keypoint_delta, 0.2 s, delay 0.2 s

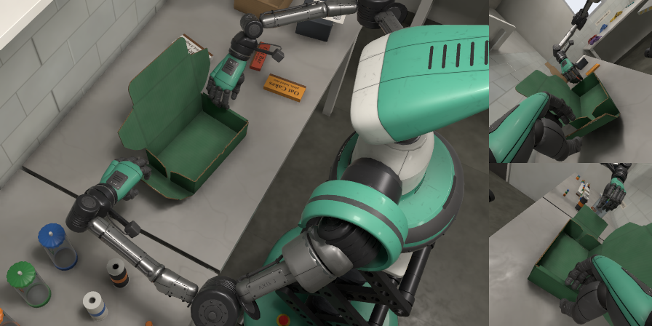R 36 1228 944, 1 100 -1, -59 0 -81, 24, tips 15 27 124, 21 66 125, 4 66 125, -13 67 122, -27 69 109. L -178 1164 635, 13 92 37, -46 38 -80, 30, tips 15 -26 124, 21 -70 125, 4 -71 125, -12 -69 122, -28 -70 109. Base. Camera 1321, 5 85 52, 100 -6 0

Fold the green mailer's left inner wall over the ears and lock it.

R499511500499501497504501505t500500500i500499500m500500500r500500500l500500500 L500500505515488525486509480t501486495i500510498m500507498r500504500l500502500 B500500500
